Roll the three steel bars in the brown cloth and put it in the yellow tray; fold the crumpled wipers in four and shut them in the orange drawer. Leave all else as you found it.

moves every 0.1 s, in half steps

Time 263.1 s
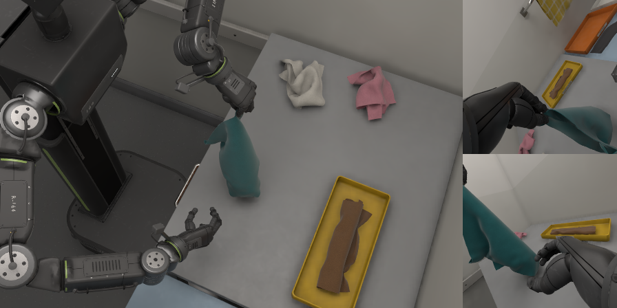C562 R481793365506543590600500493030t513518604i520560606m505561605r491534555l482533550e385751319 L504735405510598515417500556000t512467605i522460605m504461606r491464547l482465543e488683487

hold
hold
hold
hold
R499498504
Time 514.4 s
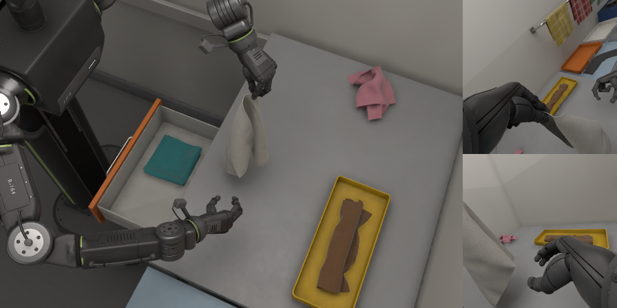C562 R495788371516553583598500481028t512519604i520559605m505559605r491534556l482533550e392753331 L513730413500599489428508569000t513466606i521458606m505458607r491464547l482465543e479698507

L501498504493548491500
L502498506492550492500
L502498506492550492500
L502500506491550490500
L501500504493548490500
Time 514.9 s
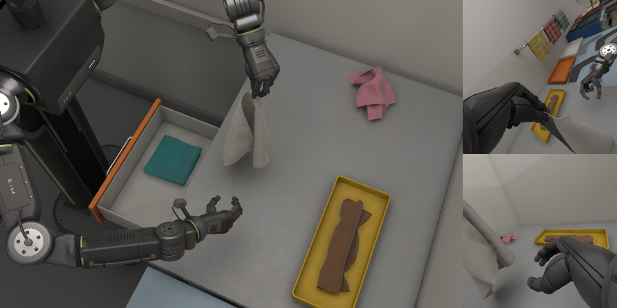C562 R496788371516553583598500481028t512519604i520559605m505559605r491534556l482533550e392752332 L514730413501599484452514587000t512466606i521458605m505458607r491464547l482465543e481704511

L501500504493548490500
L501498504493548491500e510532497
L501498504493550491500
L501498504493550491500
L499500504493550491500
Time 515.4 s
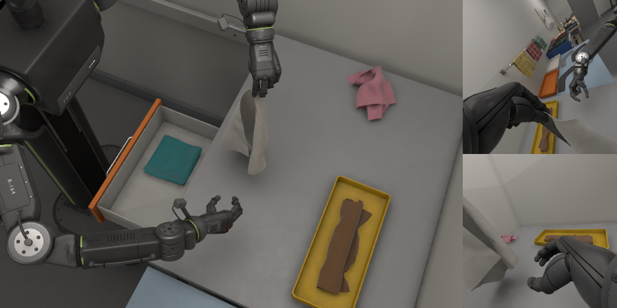C562 R496788371516553583598500481028t512519604i520559605m505559605r491534556l482533550e392752332 L514730414501598479488521597000t512466606i521458605m505458607r491464547l482465543e483711511

L499500504493548490500
L499500504493548490500
L501498504493548490500
L501498504493550491500
L501498504493550491500e507514459
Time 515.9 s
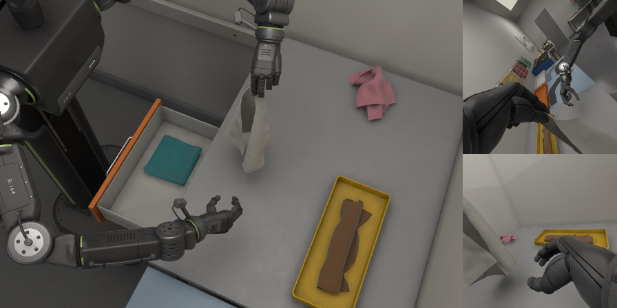C562 R495788371516553583598500481028t512519604i520559605m505559605r491534556l482533550e392752332 L515730414500597475521525595000t512466606i521458605m505458607r491464547l482465543e485716507

R498498501 L501500504493550491500
L501500504493550491500
L501500504493548491500e503496449
L499500502493548491500e497470451
L498500501495546491500e483426453
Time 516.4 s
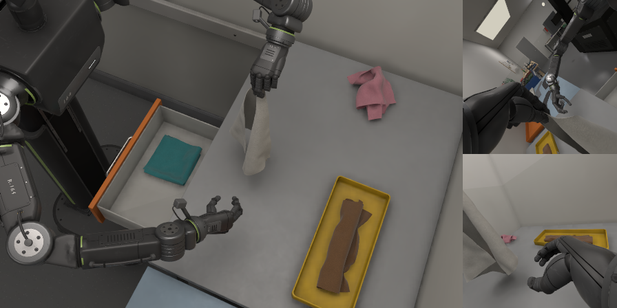C562 R496788371516553583598500481028t512519604i520559605m505559605r491534556l482533550e392752331 L515730414496596471549527583000t512466606i521458605m505458607r491464547l482465543e486716499

L499498502495538491500e479412454
L502494506496524493500e478420465
L502492506496512495500
hold
hold
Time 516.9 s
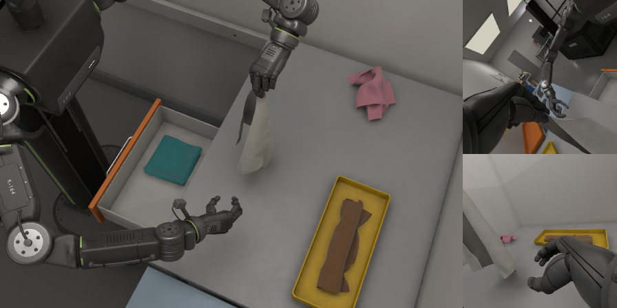C562 R495788371516553583598500481028t512519604i520559605m505559605r491534556l482533550e392752332 L515729414495595470564526572000t512466606i521459605m505458607r491464547l482465543e482704494

R499498502
hold
hold
hold
hold
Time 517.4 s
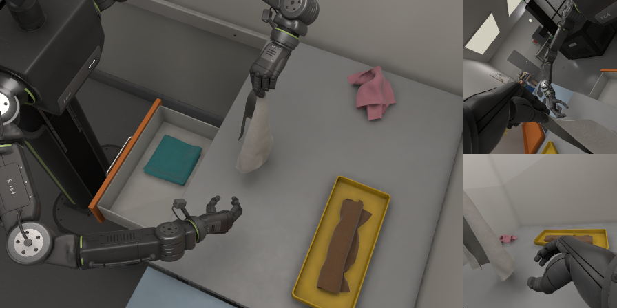C562 R495788371516553583598500481028t512519604i520559605m505559605r491534556l482533550e392752331 L516729414495595470564526572000t512466606i521459605m505458607r491464547l482465543e482703493

L497498505
hold
hold
hold
hold
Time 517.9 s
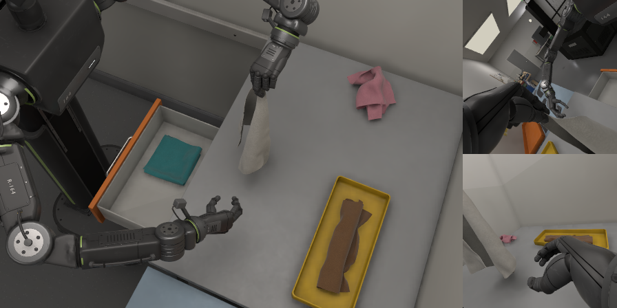C562 R495788371516553583598500481028t512519604i520559605m505559605r491534556l482533550e392752332 L516729414495595470564526572000t512466606i521459605m505458607r491464547l482465543e482703494

hold
hold
hold
hold
hold
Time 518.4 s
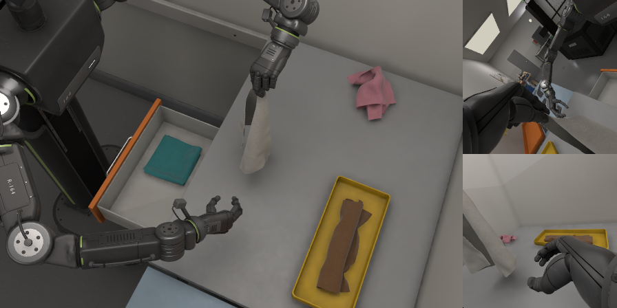C562 R495788371516553583598500481028t512519604i520559605m505559605r491534556l482533550e392752332 L516729414495595470564526572000t512466606i521459605m505458607r491464547l482465543e482703494

hold
hold
hold
hold
hold
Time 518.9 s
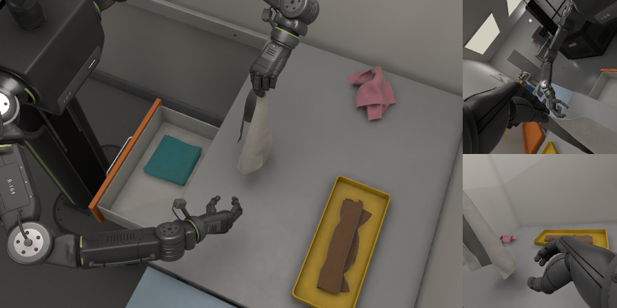C562 R495788371516553583598500481028t512519604i520559605m505559605r491534556l482533550e392752331 L516729414495595470564526572000t512466606i521459605m505458607r491464547l482465543e482703494

hold
hold
hold
hold
hold
hold
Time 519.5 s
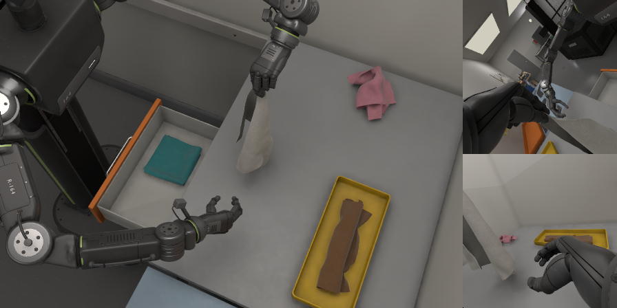C562 R495788371516553583598500481028t512519604i520559605m505559605r491534556l482533550e392752331 L516729414495595470564526572000t512466606i521459605m505458607r491464547l482465543e482703494

hold
hold
hold
hold
hold
